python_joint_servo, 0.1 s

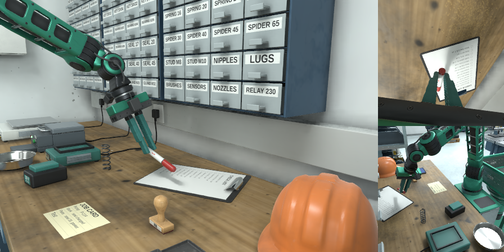R joints -35 15 -17 107 24 43 -94, 834 6 108, 29 -28 -91, 96 11 27, 15. Camera 385 -789 347, 60 78 -18, 79 -61 0
arm.servo_j([-0.604, 0.263, -0.300, 1.876, 0.416, 0.755, -1.641])
arm.gripper.move(0.015)

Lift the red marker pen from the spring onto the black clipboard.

arm.servo_j([-0.636, 0.340, -0.339, 1.858, 0.479, 0.722, -1.807])
arm.gripper.move(0.000)
